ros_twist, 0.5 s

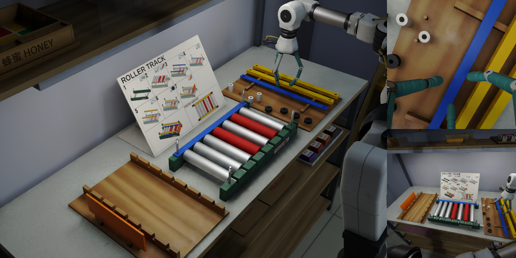R 579 -549 894, 0 1 -100, -8 -100 -1, 49, tips 0 -22 200, 30 17 200, -31 17 200. Base. Camera -110 835 1815, 51 -61 -61, -77 -64 -1

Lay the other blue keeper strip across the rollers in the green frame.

twist: {linear: {x: 0.000, y: -0.014, z: -0.026}, angular: {x: 0.00, y: 0.00, z: 0.03}}
gripper: {position: 0.049}
thumb: {thumb_x: 0.000, thumb_y: 0.000, thumb_z: 0.000}
index: {index_x: 0.000, index_y: 0.000, index_z: 0.000}
middle: {middle_x: 0.000, middle_y: 0.000, middle_z: 0.000}
cmd_vel: {linear: {x: 0.000, y: 0.000}, angular: {z: 0.000}}
